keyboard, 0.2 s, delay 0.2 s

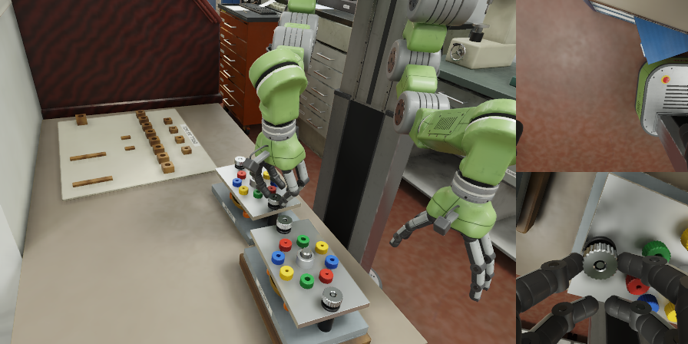R 75 423 599, 12 98 15, -77 0 64, 22, tips 19 -20 146, 18 18 146, -18 9 142, -18 -11 143. L 350 447 448, 0 100 0, -64 0 77, 126, tips 18 74 147, 18 -74 147, -18 -74 147, -18 74 147. Base. Camera 520, 4 53 84, 100 -7 0

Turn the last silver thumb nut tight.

R> d1 s7 e25 x15 thumb 0 -2 1 index 0 4 1 middle 0 3 2 ring 0 -4 1
